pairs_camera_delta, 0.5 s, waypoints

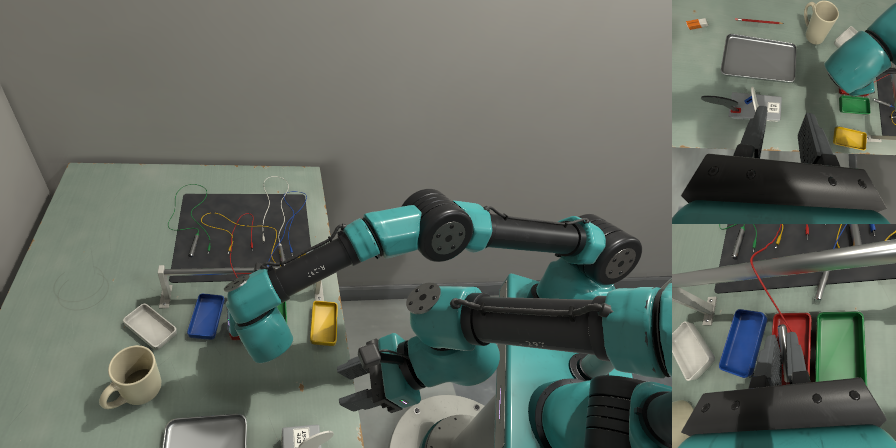R -201 185 967, -39 -7 92, 92 -7 38, 11. L 23 254 686, -81 44 39, -6 -72 69, 40. Camera 896, 12 -70 -71

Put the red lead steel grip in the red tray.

R: position x=-4 y=+14 z=+29 rotation rx=-1.2 ry=+6.4 rz=+6.3 grip=+15 | L: position x=+0 y=+0 z=+0
